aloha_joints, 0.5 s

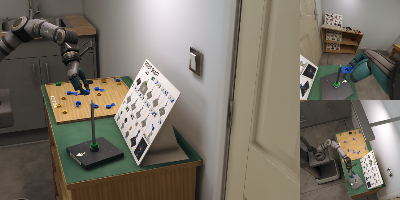R joints -8 51 -81 81 30 46 73, 436 -430 245, 42 -27 -87, -55 -84 0, 12, tips 13 20 104, 13 53 106, 6 37 58. Torso joints 506. Base. Camera 212 -1771 760, 30 87 -38, 94 -33 0
[-0.147, 0.897, -1.414, 1.411, 0.517, 0.811, 1.279, 0.15, 0.013, 0.020, 0.104, 0.013, 0.053, 0.106, 0.006, 0.037, 0.058, 0.506, 0.000, 0.000, 0.000]

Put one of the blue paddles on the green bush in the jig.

[-0.069, 0.918, -1.396, 1.352, 0.522, 0.835, 1.293, 0.00, 0.013, 0.026, 0.104, 0.013, 0.048, 0.104, 0.006, 0.037, 0.058, 0.506, 0.000, 0.000, 0.000]
